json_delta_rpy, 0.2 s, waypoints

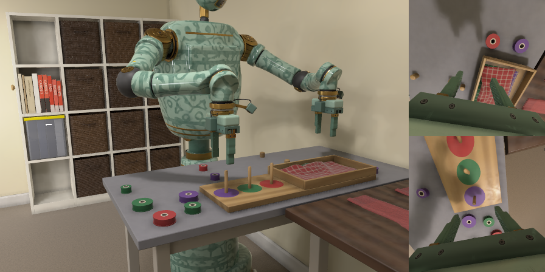R 505 -322 912, 0 -1 -100, 97 -25 1, 78. L 522 184 916, -1 0 -100, 97 -24 0, 62. Base. Camera 1181 -948 1155, -75 63 -20, 64 77 -2

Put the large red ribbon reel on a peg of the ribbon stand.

{"right": {"position": {"x": -2.3, "y": -48.0, "z": -1.0}, "rotation": {"roll": -0.2, "pitch": 0.0, "yaw": -0.1}, "grip": 0.73}, "left": {"position": {"x": -2.3, "y": 1.6, "z": 1.0}, "rotation": {"roll": 0.0, "pitch": 0.1, "yaw": 0.0}, "grip": 0.58}}
